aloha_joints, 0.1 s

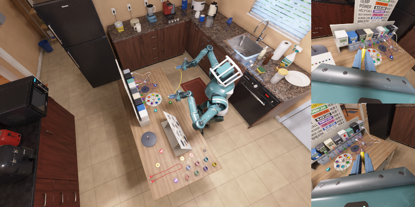R joints 128 60 -111 130 49 -68 81, 517 -222 349, 90 0 -43, 0 -100 0, 11. L joints 104 61 -83 129 47 -77 72, 518 220 355, 90 0 -43, 0 -100 0, 11. Torso joints 388. Base. Camera 377 1015 1508, 20 -50 -84, -97 -25 -8
[1.814, 1.063, -1.454, 2.256, 0.812, -1.346, 1.258, 0.10, 2.229, 1.046, -1.936, 2.265, 0.851, -1.180, 1.414, 0.10, 0.388, 0.000, 0.000, 0.000]

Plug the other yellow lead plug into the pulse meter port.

[1.815, 1.066, -1.453, 2.260, 0.812, -1.347, 1.259, 0.00, 2.231, 1.047, -1.936, 2.268, 0.851, -1.182, 1.415, 0.01, 0.388, 0.034, -0.020, 0.034]
